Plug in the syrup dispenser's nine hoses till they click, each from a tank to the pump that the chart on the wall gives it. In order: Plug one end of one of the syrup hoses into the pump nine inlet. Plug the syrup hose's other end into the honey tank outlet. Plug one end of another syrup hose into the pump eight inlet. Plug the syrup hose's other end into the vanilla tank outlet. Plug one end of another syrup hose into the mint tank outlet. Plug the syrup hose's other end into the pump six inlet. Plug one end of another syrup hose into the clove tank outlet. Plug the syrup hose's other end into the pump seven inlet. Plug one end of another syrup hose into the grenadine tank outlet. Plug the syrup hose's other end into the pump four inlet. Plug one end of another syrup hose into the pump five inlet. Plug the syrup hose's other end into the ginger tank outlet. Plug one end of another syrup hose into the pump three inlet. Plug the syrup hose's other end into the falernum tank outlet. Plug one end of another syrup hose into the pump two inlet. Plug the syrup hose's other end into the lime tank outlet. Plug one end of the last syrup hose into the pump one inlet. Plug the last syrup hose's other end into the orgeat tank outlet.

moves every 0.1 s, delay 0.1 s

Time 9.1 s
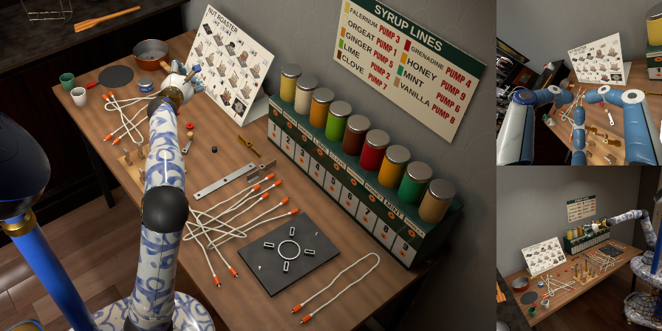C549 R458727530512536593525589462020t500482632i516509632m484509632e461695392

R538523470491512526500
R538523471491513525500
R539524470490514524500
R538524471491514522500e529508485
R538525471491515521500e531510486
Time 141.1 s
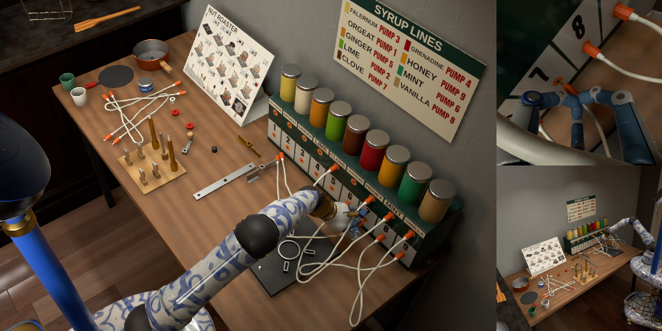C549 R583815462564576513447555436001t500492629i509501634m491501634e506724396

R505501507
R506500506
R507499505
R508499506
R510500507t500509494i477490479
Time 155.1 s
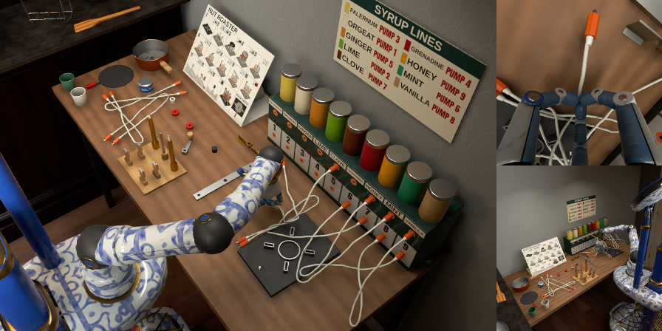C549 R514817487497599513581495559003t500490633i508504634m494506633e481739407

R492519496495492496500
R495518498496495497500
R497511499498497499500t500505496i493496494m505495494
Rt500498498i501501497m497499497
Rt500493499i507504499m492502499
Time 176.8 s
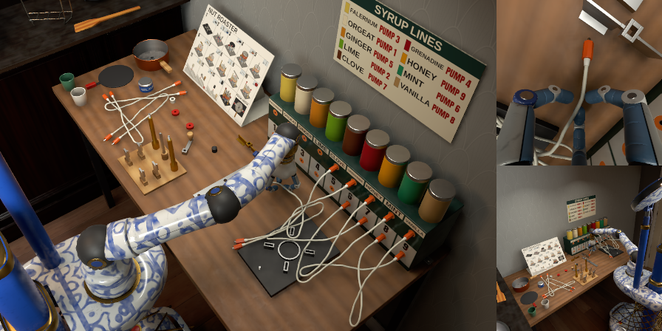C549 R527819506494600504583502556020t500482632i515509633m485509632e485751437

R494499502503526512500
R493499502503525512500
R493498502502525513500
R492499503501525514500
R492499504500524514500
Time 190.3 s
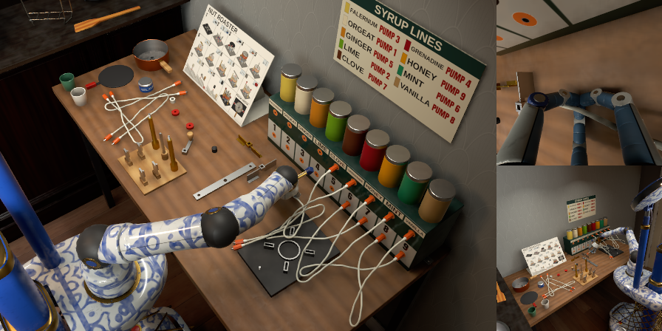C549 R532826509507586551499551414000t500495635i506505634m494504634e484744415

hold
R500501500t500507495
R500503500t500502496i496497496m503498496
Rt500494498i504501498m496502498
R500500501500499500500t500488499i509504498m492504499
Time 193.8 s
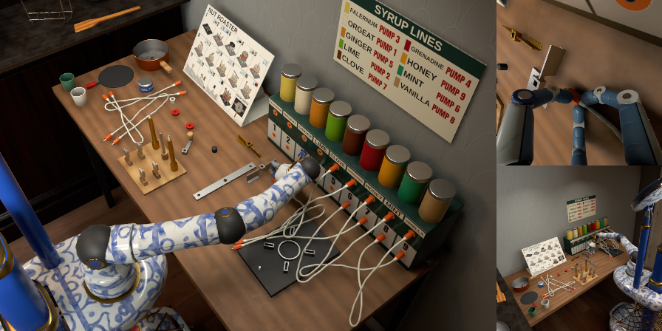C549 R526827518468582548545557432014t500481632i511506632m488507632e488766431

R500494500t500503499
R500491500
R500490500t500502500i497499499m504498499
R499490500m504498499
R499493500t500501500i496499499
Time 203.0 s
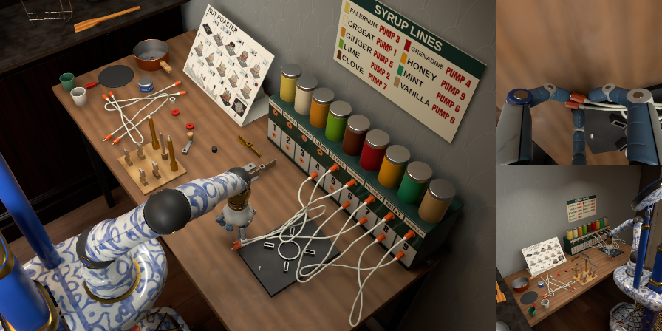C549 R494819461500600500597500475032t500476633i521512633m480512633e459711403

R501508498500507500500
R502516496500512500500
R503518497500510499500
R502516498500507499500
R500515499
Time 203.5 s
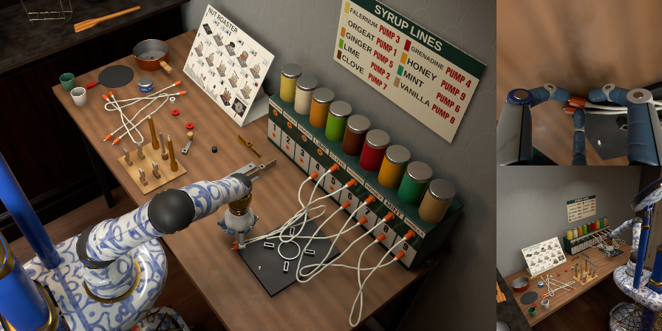C549 R495824460500600500593500463031t500476633i521512633m480512632e461712404

R500515499m498501502
R499512499t500504500i498499500m497501505
R499510500501500501500t500506500i496497500m497500506
Rt500501500m494502506
R500510500i496497500m492502506
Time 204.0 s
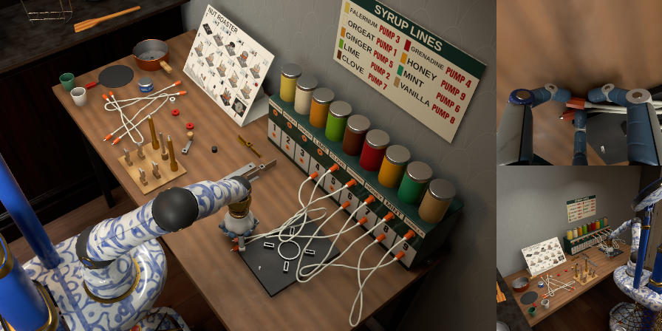C549 R495827460501600498592499460024t500479633i518510633m486510626e463714407

Ri495498500
Ri495498500
Ri495498500m492503507
Ri495497500
Rt500503499i498499498m494502506
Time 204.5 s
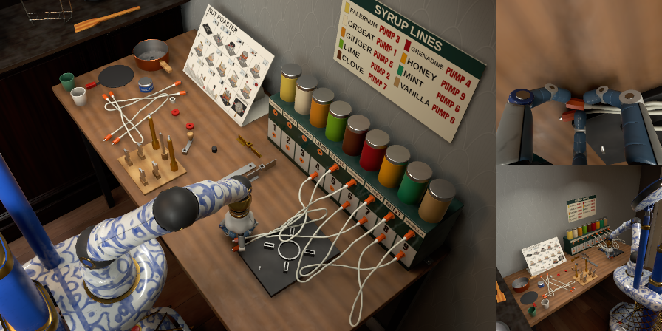C549 R495828460501600498592498460021t500478633i513508633m485510626e463714407

Rt500505498i496498496m497500505
Rt500504498
Rt500503499i496498497
R499508499
R499504499
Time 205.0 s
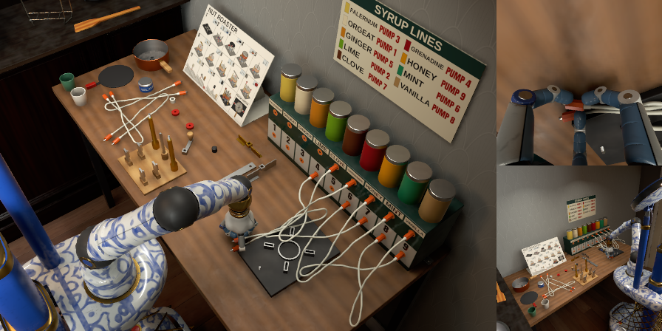C549 R495828460501600498592498460017t500482631i512506632m484510625e463714407

R499500499
R499495499m498500504
R499492499t500502500i496498499m500499503
R499494500
R500498500t500502500i498499500m502499500
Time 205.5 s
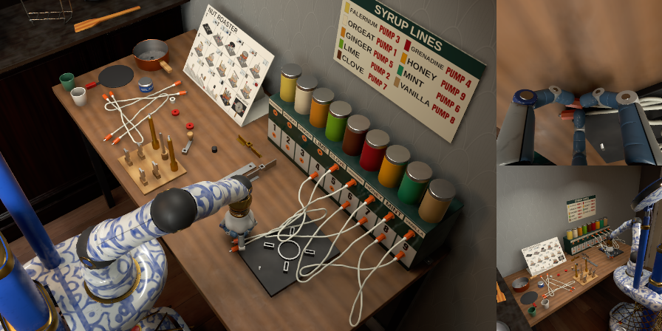C549 R495825460500600499592500460015t500484631i508505630m482511630e462713405

Rt500502500i498499500m502499500
Rt500503502i499499503m502499502
Rt500503502i499499503
Rt500504501i498499502m502498502
Rt500505500m498501501
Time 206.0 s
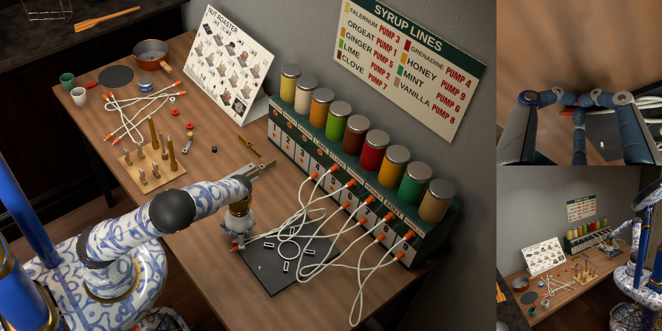C549 R495825460500600500592500460009t500487633i506503632m485509632e461712405

R500500500t500497500i508505500m502498500
R500498500t500489500i514509499m498501499
R500497500t500486500i516509500m494503500
R500496500i510506501m493504500
R500494500m496503500
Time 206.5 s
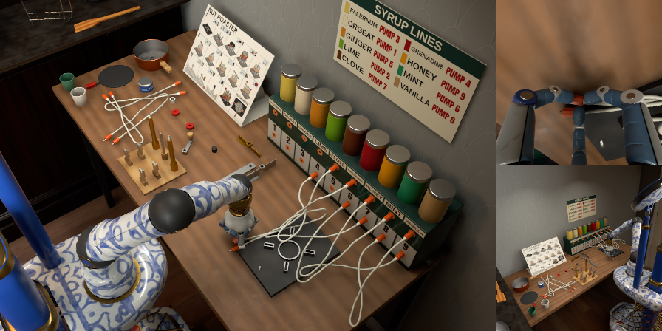C549 R495824460500600500592500460023t500480633i516510632m483510632e461712404

R500493500i501500500m499501500
R500493500
hold
hold
hold
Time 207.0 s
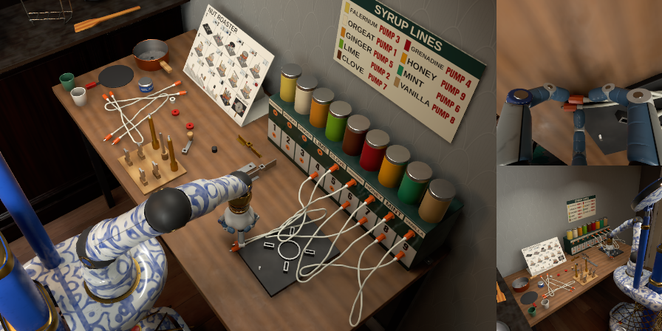C549 R495821460500600500592500460032t500476633i521512633m479512633e459711404

R498507499500498500500
R496513497500496500500
R497515497500496500500
R499513499
R498512502
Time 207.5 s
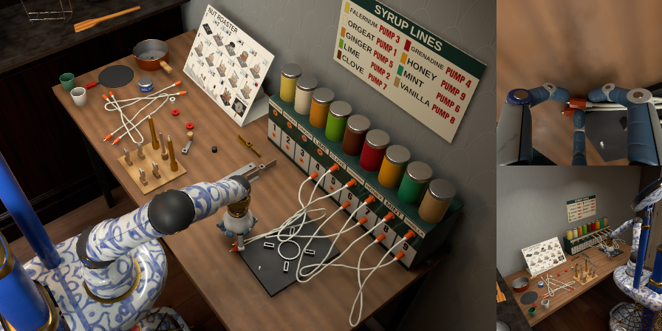C549 R494825459500600500593500464032t500476633i521512633m480512632e461713404

R498513504m496502504
R498513506m494503507
R499512508t500504499i497499500m492505508
R499511506t500506499i496498500
Rt500506500i496498500m493506508
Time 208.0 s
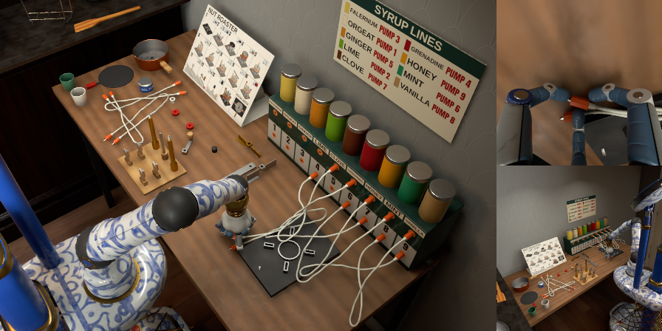C549 R493828461501600498593499464026t500476633i520512633m485507625e463714407

Rt500504500i496497500m493506508
Rt500504500i496497500
Rt500499500i496498500
Ri495498500
Rt500501499i498499498m495504507
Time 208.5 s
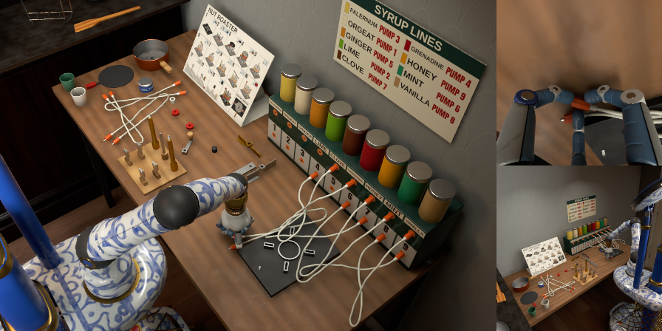C549 R492828462501600497593498464019t500483633i515508633m484508625e463714408

Rt500504498i496498496m497503506
hold
hold
R500507499
R498504499
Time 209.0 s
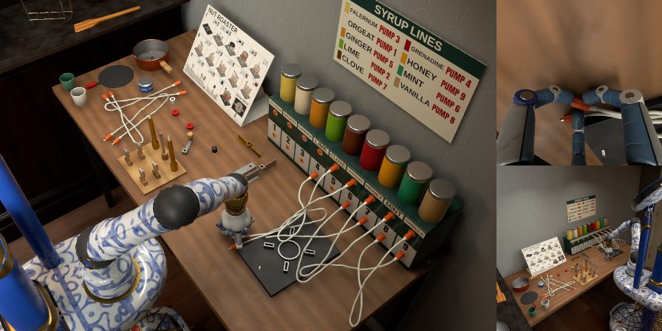C549 R492828462501600497593498464017t500483632i514507632m484508624e463714408

R497502499
R497500499
R498500499
Rt500501500i497499499m499499503
Rt500501500
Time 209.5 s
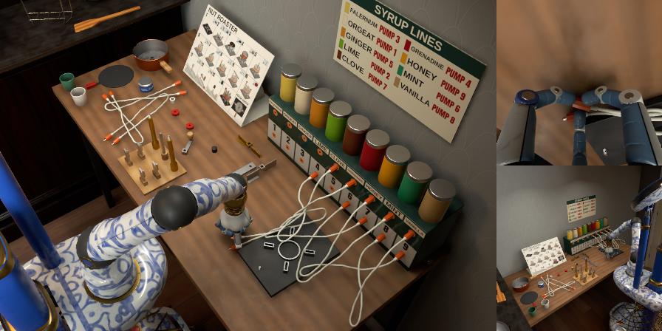C549 R491827462500600499593499465017t500485631i512506630m483511629e462713407

Rt500501500
R499503500t500501500i497499499m500499501
R492502500501502501500t500501500
R484500500501504501500t500501500
R479498500501505500500t500501500i496500499m501498501
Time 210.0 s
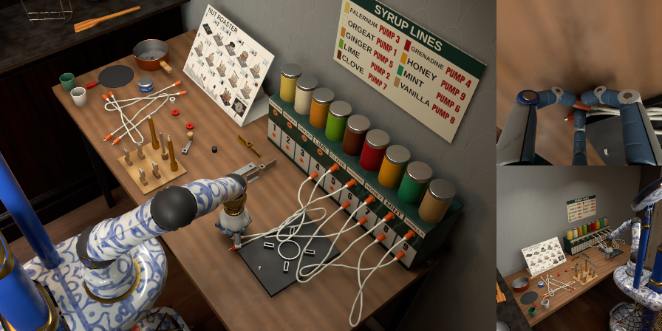C549 R490827462500600499593500464015t500487631i512505631m483511629e462712406

R477497501501506500500t500501500i497500499
R477497503500506500500t500501500
R477498505500507500500t500502500i499499500m501499500
R478499507500508500500t500501502i500500503m501500502
R485500506500506501500t500503502i499499503m502499502
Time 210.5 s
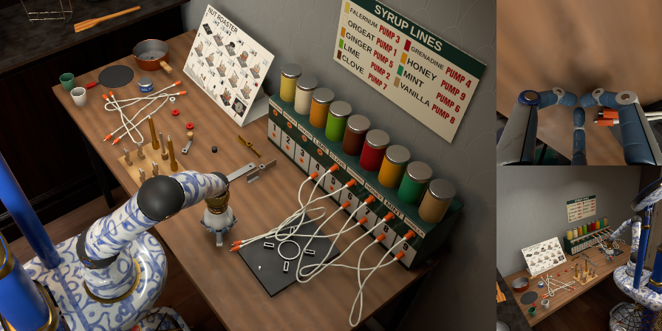C549 R478826463500600500588500453010t500488631i508505630m484509630e455706410

Rt500503501i498499502m502499502
Rt500504500i496498500m503498500
Rt500505500i496498500m504498500
R500500500m504497500
R502496500t500492499i508504499m499500500
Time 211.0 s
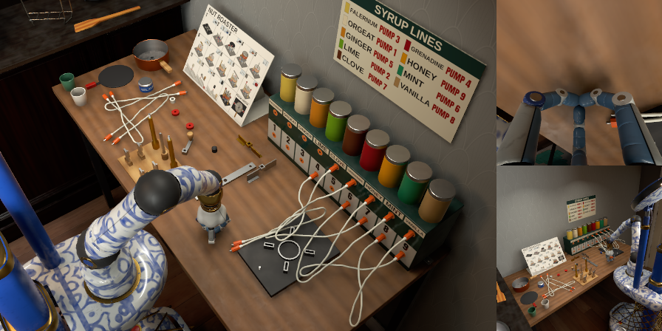C549 R474826465500600500586500449004t500492633i506504633m487508632e454705411

R508488499t500485500i513506498m493504500
R515485497500498500500t500486499i512506499m492505500
R523489494501495501500
R529494493501492503500
R531499492501491503500
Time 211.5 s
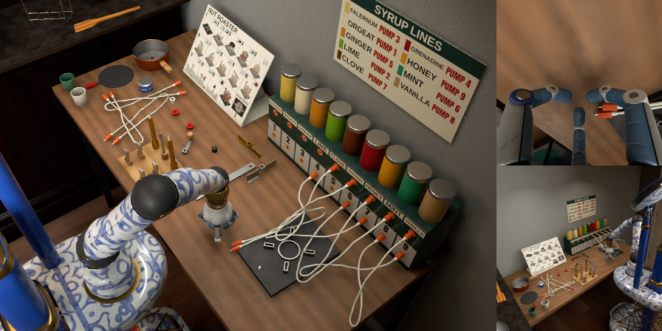C549 R480821463499600501588501452026t500478632i517510632m482510632e453705407

R531503493501490503500
R529505493501490502500
R522507494501493501500
R512511497501497501500
R504513499500499500500
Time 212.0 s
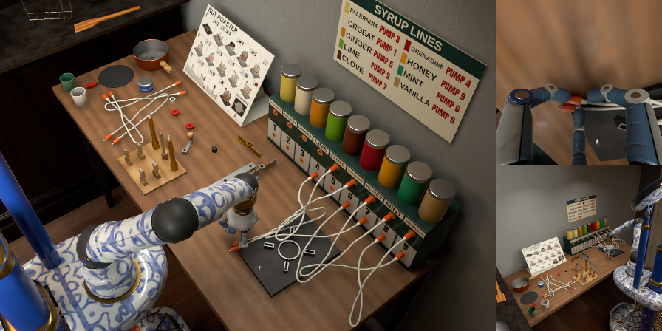C549 R496822460493600502594507467028t500478632i519511633m481511633e463716400

R501514500
R499512502501500502500
R498509506503499506500m498502503
R496508511504499510500t500501500i499499500m497502504
R494507514505499514500t500505498i494497497m502500502
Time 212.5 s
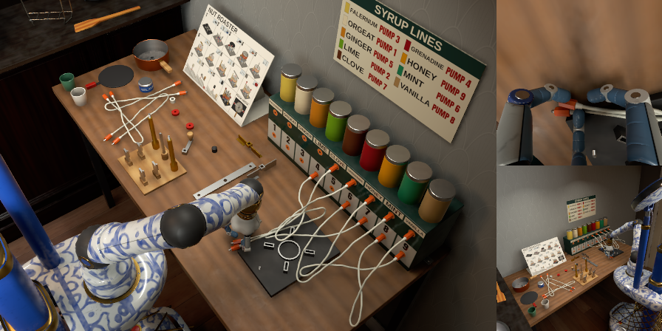C549 R497826460489599503594511469026t500478632i519511633m483509628e468720400

R494507515507498518500t500509495i488493492m510496496
R494507515510498523500t500513492i483490487m519490489
R495505513510499524500t500511494i486492490m517492491
R496499510508499521500t500493505i510505507m494502506
R497499507506498515500t500490507m489506510
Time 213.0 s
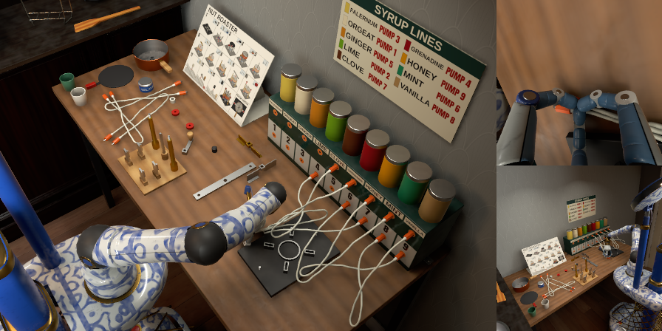C549 R493827467456589512585545475002t500489626i505503624m492505624e478738399

R498500503503499507500t500492506m487507511
Rt500498502i505504503m488508510
Rm487508510
Rm487509510
hold
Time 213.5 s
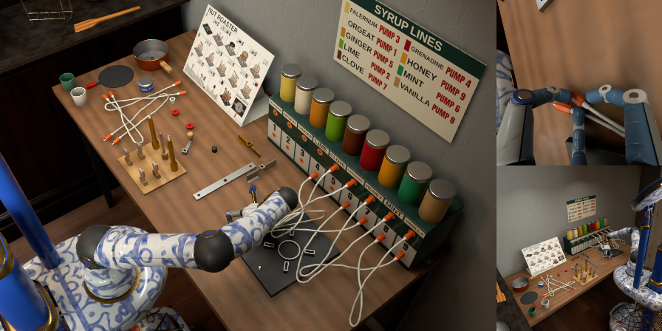C549 R492826469445582515579557478023t500480633i517510632m483509633e481744399

R498502500
hold
R499502500498500498500m493506505
R499500500494499493500
R498499500490499488500
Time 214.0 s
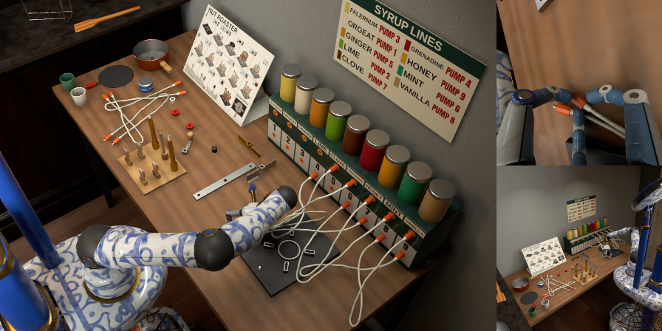C549 R492826469446583514580556478025t500480633i517510632m481510634e481744400

R497498501488498484500m495505503
R497498503489498484500
R496500505492498489500m500501500
R497501506496499494500m502500499
R499502508m503498498
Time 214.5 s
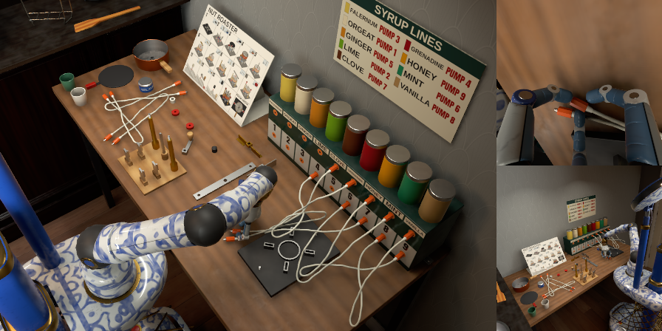C549 R491826470468595495591530472029t500480633i517510632m476515637e477731409

R499502510501501501500m504498497
R500502510504502505500m504497497
R501501510507503508500m504497497
R501501509508503510500m504497498
R500501507507503509500
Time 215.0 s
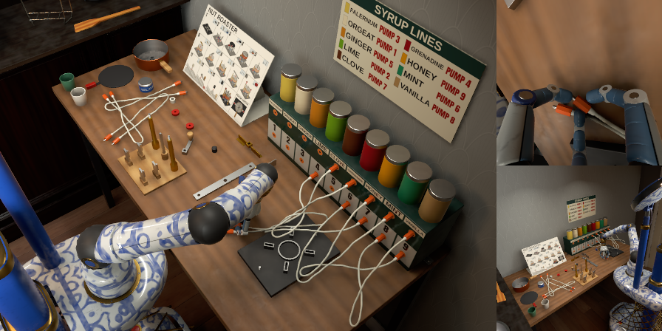C549 R491827475463593500589535471025t500480633i517510632m481511633e479734410

R500501504
hold
hold
hold
R493501500
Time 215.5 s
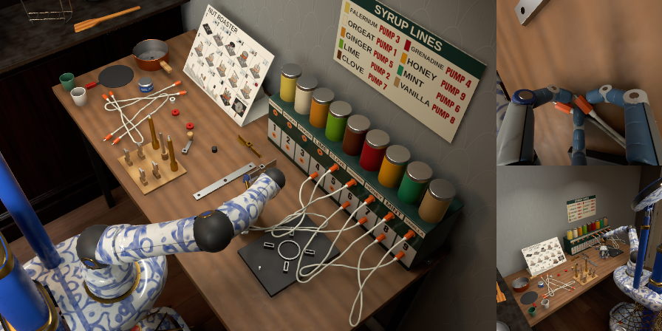C549 R491827477456590506585544471023t500480633i517510632m483509632e481739409

R486501500
R483501500m500501501
R483501500
R484501500
R483500499m498501502
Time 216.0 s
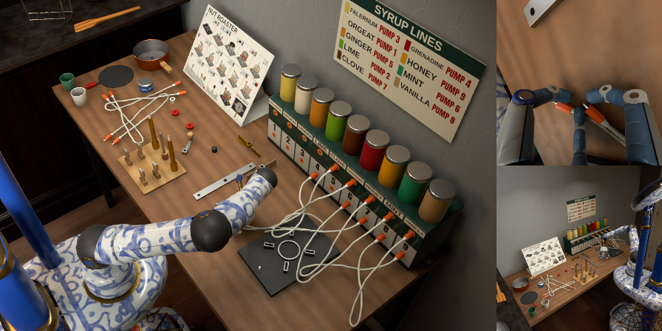C549 R485827477456590506585543472022t500480633i517510632m485510631e480736407

R482500499
R482501500m497500502
R483501500m497500502
R485501500
R490501500m497500502
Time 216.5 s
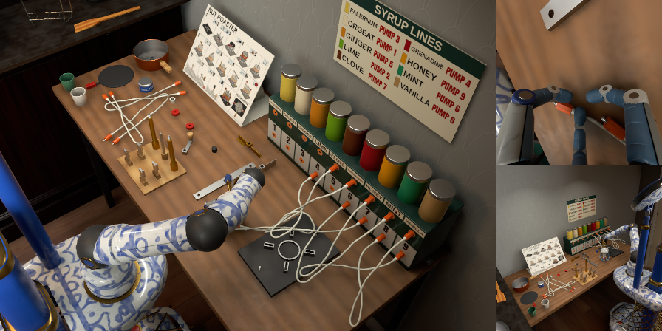C549 R476827477457590506586543472023t500480633i517510632m484510632e478733406

hold
Rm497500502
Rm497499502
hold
R499500499
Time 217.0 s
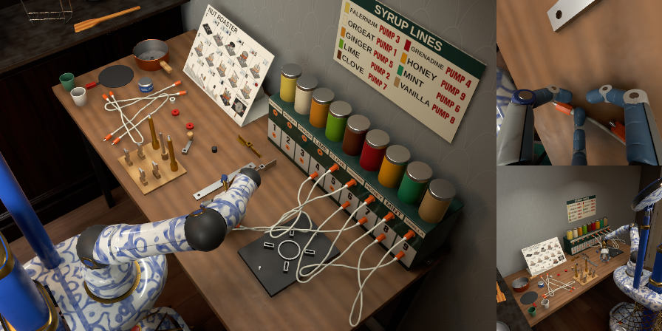C549 R474827477456590506585544472024t500480633i517510632m483510632e477732405

R499494499
R500487498t500502499i499499500m500499501
R503487493503496503500i497498499m504498498
R507491488505490508500t500501500i499499500m503500499
R510495485506487510500m502500499
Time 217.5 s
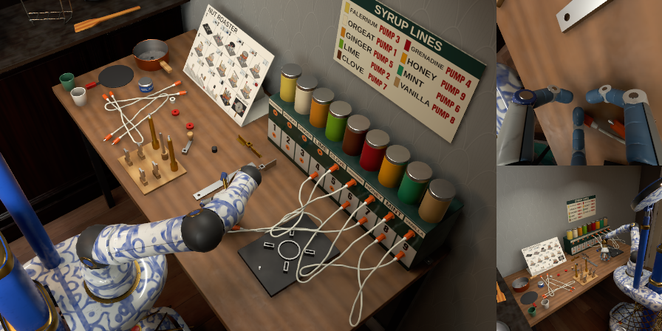C549 R474823476455589507585545475022t500482632i516510632m482509633e476731403

R509497485506487509500
R505499489504491506500
hold
hold
R500500500
